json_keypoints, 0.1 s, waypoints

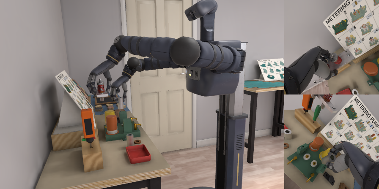R 522 -101 177, 0 0 -100, 96 26 0, 22, tips 16 28 124, 25 66 125, 6 64 125, -10 44 56, -22 42 50. L 625 107 273, 0 0 -100, -100 -1 0, 38, tips 15 -20 124, 21 -73 126, 4 -74 125, -12 -74 122, -28 -70 109. Base. Camera 644 990 426, -22 -95 -20, -97 23 -5
{"right": {"points": [522.3, -100.7, 296.8, 501.7, -106.4, 176.9, 542.3, -95.3, 176.8], "thumb": [15.7, 28.0, 123.9], "index": [24.7, 66.4, 125.4], "middle": [6.3, 63.8, 124.5], "ring": [-9.8, 43.5, 55.6], "little": [-22.0, 41.7, 50.5]}, "left": {"points": [624.6, 107.1, 392.9, 595.7, 106.2, 272.8, 653.9, 106.9, 272.9], "thumb": [15.3, -20.4, 124.5], "index": [20.7, -73.5, 125.6], "middle": [4.0, -73.7, 125.4], "ring": [-11.9, -73.7, 121.5], "little": [-27.9, -69.8, 109.1]}, "base": [0.0, 0.0, 0.000]}

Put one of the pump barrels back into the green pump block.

{"right": {"points": [508.3, -83.3, 238.4, 495.2, -87.2, 118.4, 521.1, -79.2, 118.4], "thumb": [18.1, 46.7, 118.1], "index": [22.7, 55.4, 122.4], "middle": [5.4, 56.9, 121.9], "ring": [-9.9, 43.7, 55.4], "little": [-20.9, 39.9, 52.2]}, "left": {"points": [624.6, 105.2, 394.8, 603.0, 105.3, 274.8, 646.3, 105.8, 274.8], "thumb": [15.5, -50.5, 115.5], "index": [20.2, -55.7, 121.5], "middle": [4.4, -64.1, 122.6], "ring": [-11.5, -69.2, 120.5], "little": [-27.8, -69.7, 109.1]}}
